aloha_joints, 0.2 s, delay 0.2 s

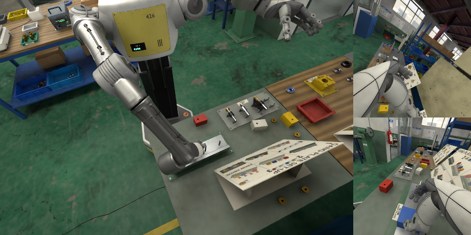R joints 100 1 -139 48 -158 -61 -79, 568 103 115, -41 -7 -91, -12 99 -2, 56, tips 13 15 134, 25 87 136, 7 87 136, -11 43 71. L joints 33 138 -25 143 -124 75 8, 428 519 528, 91 19 -38, 23 -97 7, 104, tips 9 10 133, 25 -112 135, 6 -113 135, -11 -113 131. Torso joints 839. Base. Camera 886 43 880, -55 3 -84, 18 98 -9
[0.582, 2.410, -0.440, 2.495, -2.164, 1.310, 0.146, 1.00, 0.009, 0.010, 0.133, 0.025, -0.112, 0.135, 0.006, -0.113, 0.135, -0.011, -0.113, 0.131, 1.748, 0.019, -2.425, 0.831, -2.755, -1.058, -1.387, 0.54, 0.013, 0.015, 0.134, 0.025, 0.087, 0.136, 0.007, 0.087, 0.136, -0.011, 0.043, 0.071, 0.839, 0.000, 0.000, 0.000]

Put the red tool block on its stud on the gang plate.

[0.580, 2.408, -0.437, 2.494, -2.162, 1.311, 0.144, 1.00, 0.009, 0.010, 0.133, 0.025, -0.112, 0.135, 0.006, -0.113, 0.135, -0.011, -0.113, 0.131, 1.913, 0.145, -2.339, 1.391, -2.427, -0.380, -1.474, 0.55, 0.012, 0.014, 0.134, 0.025, 0.088, 0.136, 0.007, 0.087, 0.136, -0.011, 0.044, 0.071, 0.839, 0.000, 0.000, 0.000]
